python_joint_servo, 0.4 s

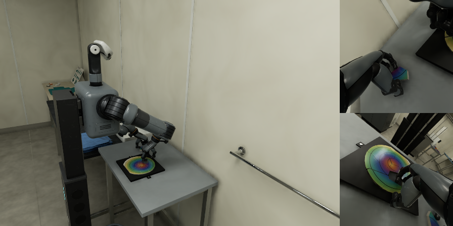R joints 58 20 -84 82 97 -82 -107, 376 28 13, 1 -1 -100, -100 8 -1, 15, tips 16 24 109, 26 66 109, 6 44 64, -14 43 56. L joints -7 55 -46 116 0 -41 52, 418 208 5, 1 0 -100, -96 27 -1, 17, tips 17 -22 108, 26 -69 109, 6 -43 74, -13 -40 67. Torso joints 805. Base. Camera -241 -1179 854, 51 79 -34, 85 -53 4
right.servo_j([1.009, 0.342, -1.458, 1.427, 1.701, -1.424, -1.864])
right.gripper.move(0.015)
right.move_thumb(0.016, 0.024, 0.109)
right.move_index(0.026, 0.066, 0.109)
right.move_middle(0.006, 0.044, 0.064)
right.move_ring(-0.014, 0.043, 0.056)
left.servo_j([-0.117, 0.968, -0.809, 2.020, 0.005, -0.714, 0.914])
left.gripper.move(0.017)
left.move_thumb(0.017, -0.022, 0.108)
left.move_index(0.026, -0.069, 0.109)
left.move_middle(0.006, -0.043, 0.074)
left.move_ring(-0.013, -0.040, 0.067)
torso.move(0.805)
base.move(0.000, 0.000, 0.000)

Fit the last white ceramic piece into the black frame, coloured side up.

right.servo_j([1.015, 0.354, -1.451, 1.449, 1.706, -1.431, -1.853])
right.gripper.move(0.020)
right.move_thumb(0.016, 0.020, 0.109)
right.move_index(0.026, 0.072, 0.109)
right.move_middle(0.006, 0.044, 0.069)
right.move_ring(-0.014, 0.042, 0.061)
left.servo_j([-0.117, 0.969, -0.809, 2.021, 0.007, -0.715, 0.914])
left.gripper.move(0.002)
left.move_thumb(0.018, -0.031, 0.105)
left.move_index(0.025, -0.059, 0.105)
left.move_middle(0.006, -0.043, 0.072)
left.move_ring(-0.013, -0.040, 0.064)
